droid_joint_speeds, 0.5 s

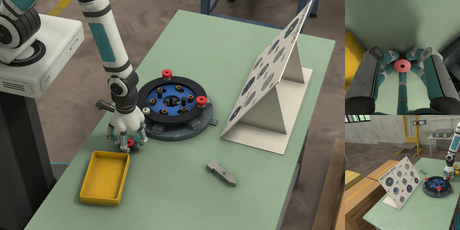R joints 8 31 134 0 15 -33, 413 -47 816, -1 0 -100, 90 43 0, 34, tips 0 -25 146, 24 -8 146, 15 20 146, -14 20 145, -23 -7 146. Torso joints 698. Base. Camera 963 -1196 2108, -24 69 -68, 95 31 -2

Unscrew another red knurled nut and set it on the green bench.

[-0.05, -0.48, 0.05, -0.01, 0.42, 1.42, 0.72, 0.000, -0.007, 0.000, 0.005, -0.002, 0.002, 0.003, 0.005, 0.002, -0.005, 0.005, 0.002, -0.006, -0.002, 0.000, 0.000, 0.000, 0.000, 0.000]
